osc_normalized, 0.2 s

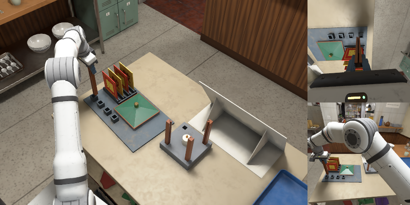R 591 460 226, 21 -4 -98, 17 99 0, 17. Base. Camera -85 -384 1207, 53 38 -76, 59 -81 1

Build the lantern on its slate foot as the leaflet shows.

[0.011, -0.250, 0.041, -0.018, 0.000, 0.208, 1.00, 0.000, 0.000, 0.000]
